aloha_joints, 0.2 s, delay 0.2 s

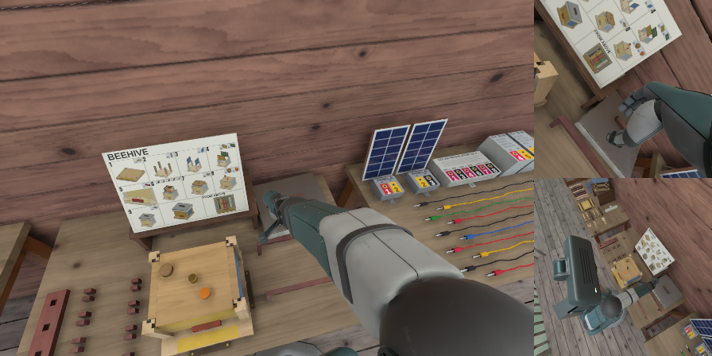R joints -84 29 112 1 -13, 111 559 230, 14 1 -99, -8 100 0, 45, tips 16 17 124, 21 76 125, 4 77 125. Torso joints 689. Base. Head 70 53. Camera -34 242 873, 21 57 -79, 94 -35 0
[-1.466, 0.505, 1.962, 0.015, -0.228, 0.46, 0.016, 0.017, 0.124, 0.021, 0.076, 0.125, 0.004, 0.077, 0.125, 0.689, 0.000, 0.000, 0.000, 1.217, 0.919]

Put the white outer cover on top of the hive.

[-1.393, 0.723, 1.739, 0.015, -0.227, 0.35, 0.015, 0.019, 0.125, 0.021, 0.075, 0.125, 0.004, 0.074, 0.125, 0.689, 0.000, 0.000, 0.000, 1.216, 0.919]
